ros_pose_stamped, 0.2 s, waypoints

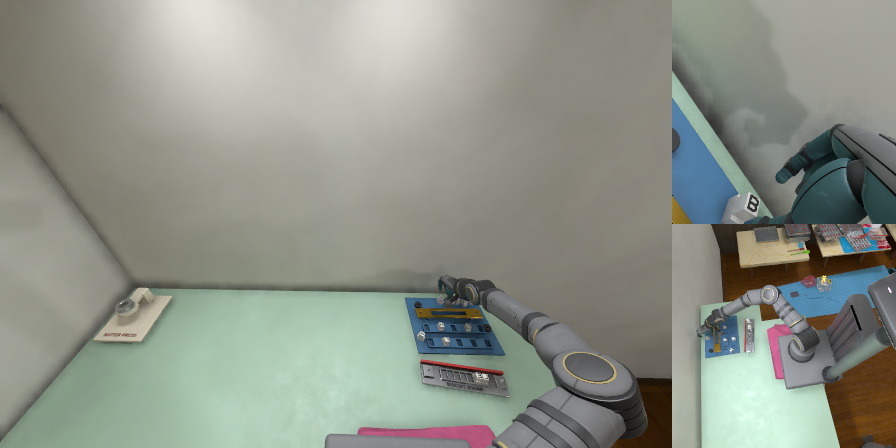R 602 -212 861, 16 -7 -99, 98 16 15, 22, tips 13 16 104, 13 63 106, 5 37 62. Base. Camera 27 160 1575, 81 3 -58, 3 -100 0
pose: {position: {x: 0.6021, y: -0.2121, z: 0.8615}, orientation: {x: 0.648, y: 0.757, z: 0.026, w: 0.082}}
gripper: {position: 0.0215}
thumb: {thumb_x: 0.0128, thumb_y: 0.0156, thumb_z: 0.1044}
index: {index_x: 0.0131, index_y: 0.0627, index_z: 0.1057}
middle: {middle_x: 0.0053, middle_y: 0.0368, middle_z: 0.0622}
base: {forward: 0.0000, left: 0.0000, turn_left: 0.000}

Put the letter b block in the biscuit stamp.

pose: {position: {x: 0.6027, y: -0.2116, z: 0.8580}, orientation: {x: 0.592, y: 0.805, z: 0.009, w: 0.036}}
gripper: {position: 0.0213}
thumb: {thumb_x: 0.0130, thumb_y: 0.0153, thumb_z: 0.1044}
middle: {middle_x: 0.0053, middle_y: 0.0366, middle_z: 0.0617}
base: {forward: 0.0001, left: -0.0001, turn_left: 0.000}
